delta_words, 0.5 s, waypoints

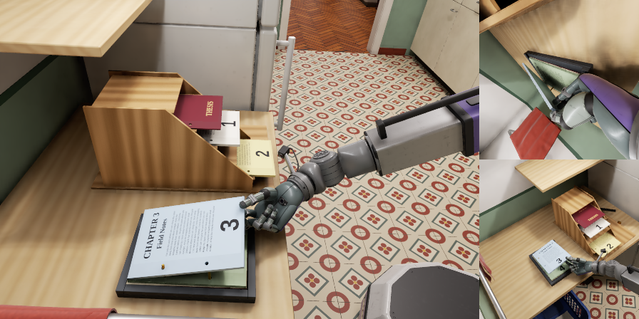R 25 480 454, -66 -47 -58, -42 88 -23, 9, tips 14 34 123, 23 59 122, 7 58 123, -8 29 64, -17 31 56. Base. Camera 576, 3 62 79, 100 -4 0

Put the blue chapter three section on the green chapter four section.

R down 10 away 1 tipaway 2 tipright 2 close 9t500522491i499496499m499491497r499501499l501500501 B500500500
